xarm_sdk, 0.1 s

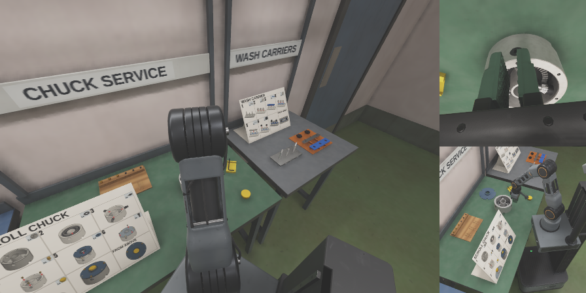R 288 -272 136, -1 0 -100, 51 86 0, 13. Base. Head -59 41. Camera -17 94 765, 39 -65 -65, -86 -51 0
arm.set_servo_cartesian([288.3, -271.6, 135.8, -179.8, -0.3, 149.6])
arm.set_gripper_position(117)
base.move(0.0, 0.0, 0.0)
head.move(-59.3, 40.8)

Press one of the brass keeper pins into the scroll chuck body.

arm.set_servo_cartesian([288.3, -271.5, 135.4, -179.8, -0.3, 149.7])
base.move(0.2, 0.0, 0.0)
